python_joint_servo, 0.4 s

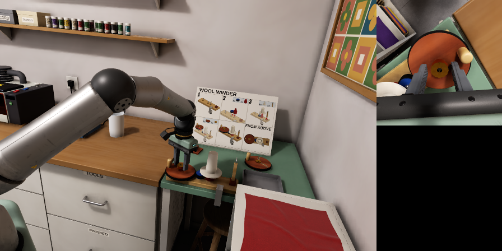R joints 24 49 41 79 -33 64 -163, 654 -4 840, 0 0 -100, -6 100 0, 40. Torso joints 413. Base. Camera 77 -615 1338, 65 67 -37, 74 -67 8
arm.servo_j([0.424, 0.859, 0.710, 1.370, -0.582, 1.122, -2.837])
arm.gripper.move(0.040)
torso.move(0.413)
base.move(0.000, 0.000, 0.000)

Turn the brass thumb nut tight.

arm.servo_j([0.423, 0.859, 0.709, 1.370, -0.581, 1.121, -2.832])
arm.gripper.move(0.000)
